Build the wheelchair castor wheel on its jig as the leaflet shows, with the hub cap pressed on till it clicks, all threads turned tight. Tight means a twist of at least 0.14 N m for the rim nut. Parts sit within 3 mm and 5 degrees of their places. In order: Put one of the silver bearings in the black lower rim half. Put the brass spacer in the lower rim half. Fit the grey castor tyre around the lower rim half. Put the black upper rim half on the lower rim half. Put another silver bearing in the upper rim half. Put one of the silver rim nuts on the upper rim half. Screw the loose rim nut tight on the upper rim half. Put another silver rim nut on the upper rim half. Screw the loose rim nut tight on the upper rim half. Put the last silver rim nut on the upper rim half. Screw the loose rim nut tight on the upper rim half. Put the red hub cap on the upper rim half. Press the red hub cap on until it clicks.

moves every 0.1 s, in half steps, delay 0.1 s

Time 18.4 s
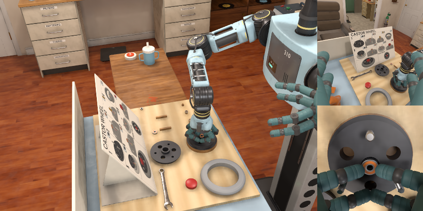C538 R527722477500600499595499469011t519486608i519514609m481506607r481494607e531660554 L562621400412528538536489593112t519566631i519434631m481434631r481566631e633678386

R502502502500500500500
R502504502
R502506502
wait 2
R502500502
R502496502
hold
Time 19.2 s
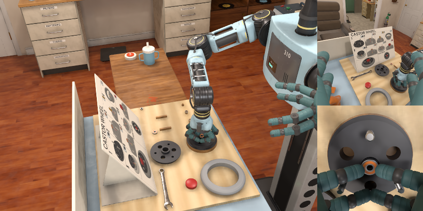C538 R527722477501600500595499469011t519486608i519514609m481506607r481494607e531660553 L562621400412528538536489593112t519566631i519434631m481434631r481566631e633678386

hold
hold
Rt500504498i500493494m500495497
hold
R502494502
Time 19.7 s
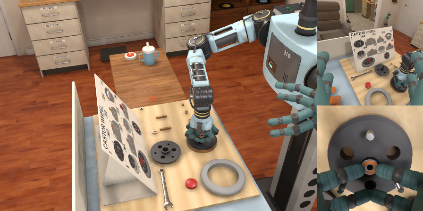C538 R527722477500600500595499469011t519486609i519514609m481506607r481494607e531660554 L562621400412528538536489593112t519566631i519434631m481434631r481566631e633678386

R502490502
R502490502
hold
R502498502
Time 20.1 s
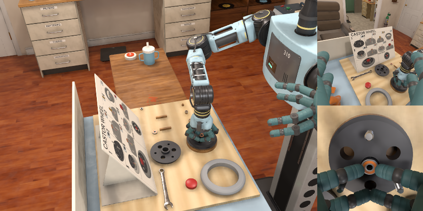C538 R527721477500600499595499469011t519486609i519513609m481506607r481494607e531660554 L562621400412528538536489593112t519566631i519434631m481434631r481566631e633678386

R502502502
R502504502
R502504502
R502504502
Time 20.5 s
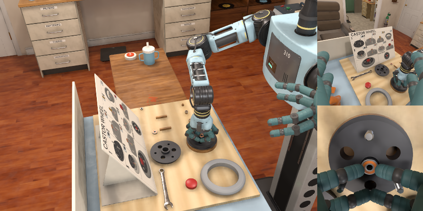C538 R527721477500600499595499469011t519486609i519513609m481506607r481494607e531660554 L562621400412528538536489593112t519566631i519434631m481434631r481566631e633678386

R502504502
R502506502
hold
R502506502
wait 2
R502504502
R504502502
hold
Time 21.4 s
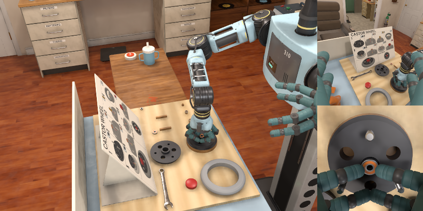C538 R527722477500600500595500469011t519486608i519514608m481506607r481494607e531660553 L562621400412528538536489593112t519566631i519434631m481434631r481566631e633678386

hold
hold
R504504502
hold
R502506502
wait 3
R502500502
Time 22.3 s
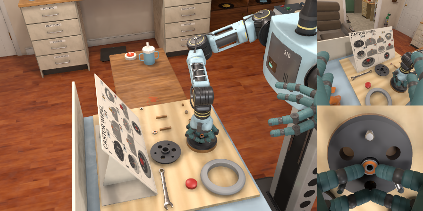C538 R527722477500600500595500469011t519486608i519514608m481506607r481494607e531660553 L562621400412528538536489593112t519566631i519434631m481434631r481566631e633678386

R502494502
R502492502
hold
R504496502t500504498i500496499
Rr500505497
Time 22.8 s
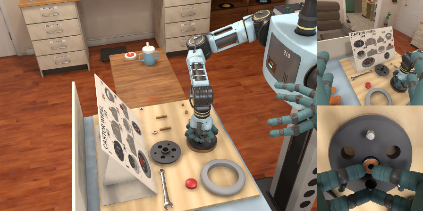C538 R527721477501600500595499469004t519488608i519508604m481506607r481494607e531660553 L562621400412528538536489593112t519566631i519434631m481434631r481566631e633678386

Rt500502499m500494497
Rt500502503i500500505m500498502r500502502
R500486504t500490502i500512504m500513501r500487501
R502462504t500489502
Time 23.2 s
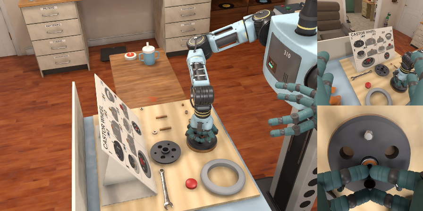C538 R527721477501600500595499469000t519491608i519508607m481506609r481493609e531660554 L562621400412528538536489593112t519566631i519434631m481434631r481566631e633678386

R502442502
R502436502m500505500r500495500
R502448502e492472497
R502470502
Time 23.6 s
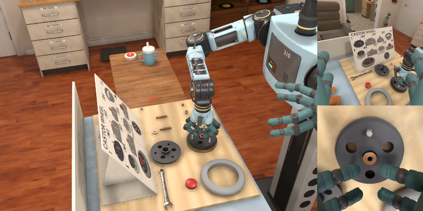C538 R527712477500600499595499469022t519481609i519519609m481518609r481482609e530656554 L562621400412528538536489593112t519566631i519434631m481434631r481566631e633678386

hold
hold
hold
Rt500501500
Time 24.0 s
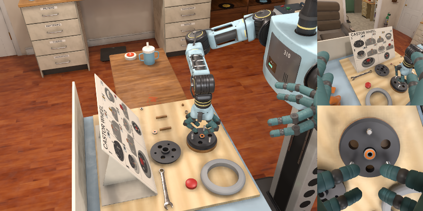C538 R527710477501600500595499469022t519481609i519519609m481519609r481481609e529654554 L562621400412528538536489593112t519566631i519434631m481434631r481566631e633678386

Rt500505506i500499508m500501508r500499508
Rt500519513i500496520m500496521r500504521
Rt500532514i500493527m500493527r500507527
Rt500541505i500492522m500491521r500509521
Rt500538494m500493511r500507511
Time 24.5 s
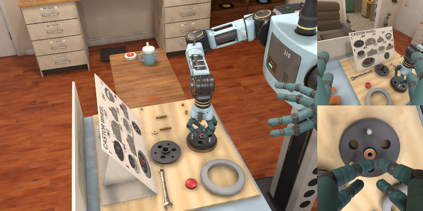C538 R527710477501600500595499469000t519504625i519516633m481516633r481484633e529654554 L562621400412528538536489593112t519566631i519434631m481434631r481566631e633678386

hold
Rt500518489i500491500m500496500r500504500
Rt498512491i500484497m500498498r500502498
Rt492498499i500482489m500497490r500501491
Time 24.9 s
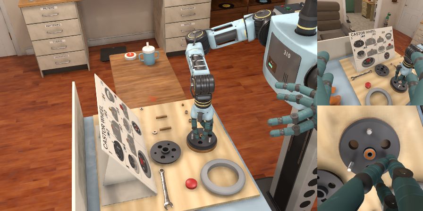C538 R527710477501600500595499469000t519520629i519531641m481510639r481490639e529654554 L562621400412528538536489593112t519566631i519434631m481434631r481566631e633678386

Rt488487502i500481477m500502477r500502478
Rt486482502i500486469m500501470r500497472
Rt490484501i500491475m500505477r500495477
Rt495491501i500498483
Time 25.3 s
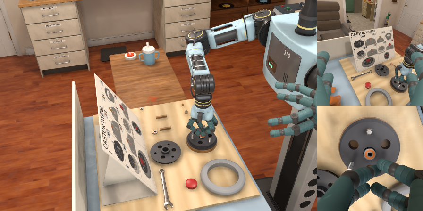C538 R527710477501600500595499469000t504503631i519514615m481509612r481490614e529654554 L562621400412528538536489593112t519566631i519434631m481434631r481566631e633678386

Rm500504496
Rt499499501i500500495m500502497r500498497
R502500504m500501497r500499497
R499504514t499501500i500499498
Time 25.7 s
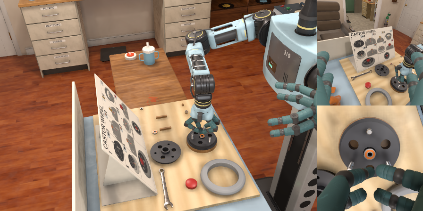C538 R527710477501600500595499469000t502499632i519514607m481513607r481487607e529654554 L562621400412528538536489593112t519566631i519434631m481434631r481566631e633678386

R496510526r500500498
R496512532502500500500i500499499
R496514532
R498520522
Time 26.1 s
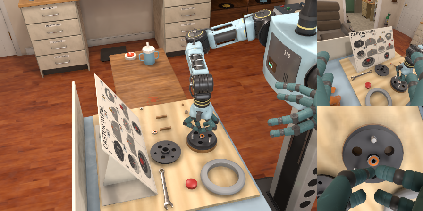C538 R526711481500600500595500469000t501500632i519513606m481513605r481487605e530655557 L562621400412528538536489592112t519566631i519434631m481434631r481566631e633678386

R499526512
R502526504
R502522502
R502520502
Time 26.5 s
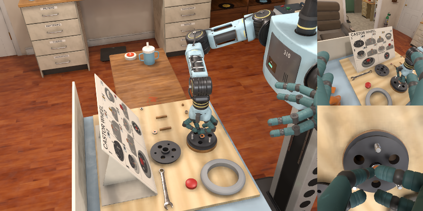C538 R526715483501600501595500469000t501500632i519513606m481513605r481487605e530657559 L562621400412528538536489593112t519566631i519434631m481434631r481566631e633678386

R502518502t500501500
R502518502
Rt500499501
hold
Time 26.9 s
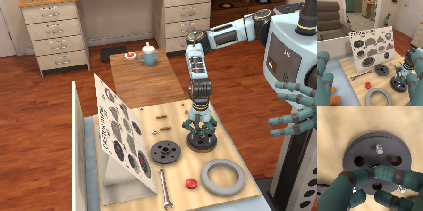C538 R525717483500600500595500469000t501503631i519513606m481513605r481487605e530657559 L562621400412528538536489593112t519566631i519434631m481434631r481566631e633678386

hold
Rt500497502
Rt500496502
Rt500495502
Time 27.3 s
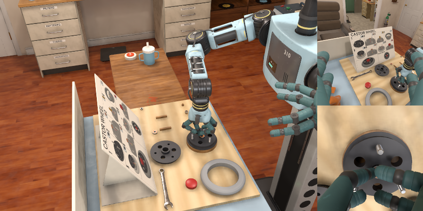C538 R525717483500600500595500469000t501503631i519513606m481513605r481487605e530657559 L562621400412528538536489593112t519566631i519434631m481434631r481566631e633678386

hold
R504496500t500495502
R504470500t500494502
R502448502t500495502
